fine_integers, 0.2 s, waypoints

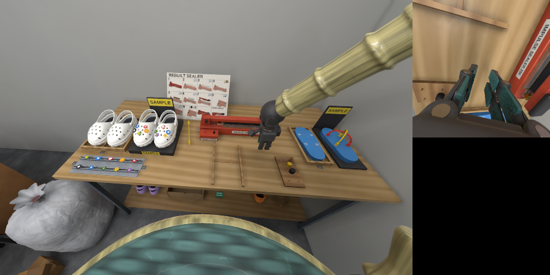R 614 -246 99, 22 -18 -96, 97 -8 24, 27. Base. Camera 131 6 609, 70 5 -71, 7 -100 0
61443,-24634,9870,21157,19177,632,2717,0,0,0

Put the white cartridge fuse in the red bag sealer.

59943,-28652,9611,21627,20584,114,2719,0,0,1
